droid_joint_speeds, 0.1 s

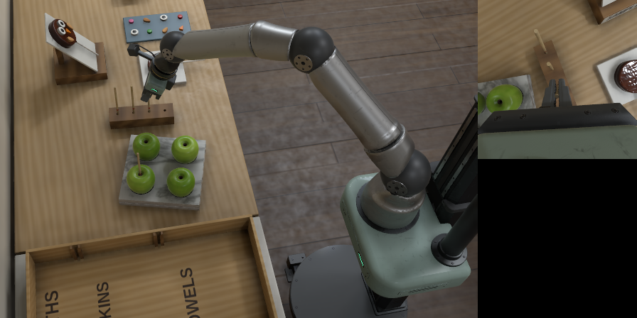R joints 42 44 6 76 5 38 -22, 611 -419 105, 37 -14 -92, -34 -94 0, 5. Torso joints 518. Camera 653 666 1389, -16 -54 -83, -98 21 6

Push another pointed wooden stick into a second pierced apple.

[-0.01, -0.11, -0.01, -0.05, 0.00, 0.15, 0.02, 1.00, 0.001]
